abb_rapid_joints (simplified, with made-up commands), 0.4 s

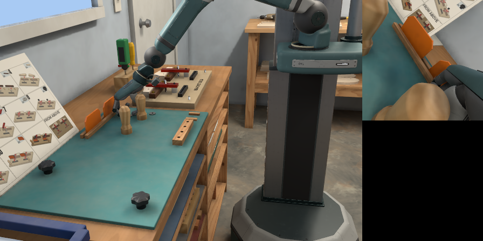R joints 68 57 83 1 -1, 322 -640 807, 0 0 -100, 38 -93 0, 11, tips 17 24 106, 19 58 108, 6 43 74. Torso joints 638. Base. Camera 1412 -163 1284, -89 -23 -39, -23 97 -3
MoveAbsJ [68.4,57.2,83.4,1.3,-0.9], v10, fine, tool0;
g_MoveTo 11.3;
Set_thumb [16.6,24.2,106.4];
Set_index [18.7,57.7,108.3];
Set_middle [6.3,43.4,74.4];
Set_torso [637.5];
Set_base [0.0,0.0,0.0];

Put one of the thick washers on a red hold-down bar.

MoveAbsJ [68.5,57.3,83.3,1.3,-1.0], v10, fine, tool0;
g_MoveTo 0.0;
Set_thumb [17.1,27.8,105.6];
Set_index [19.0,54.6,106.5];
Set_middle [6.3,43.4,71.4];
